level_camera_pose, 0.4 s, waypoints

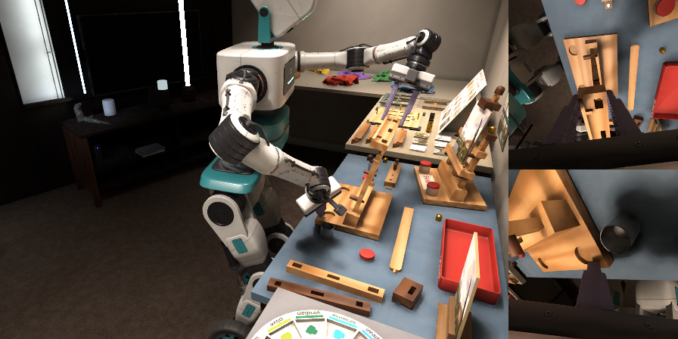R 209 640 1016, 19 76 62, -83 46 -31, 0. L 447 375 1151, -35 91 -23, 87 23 -44, 47. Base. Camera 669, 0 43 90, 100 1 0
R552660504519576562417546469000 L612594538465591477587523456047 B500500500

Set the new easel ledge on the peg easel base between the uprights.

R552662504519577561417545468000 L611601539465591477587522456036
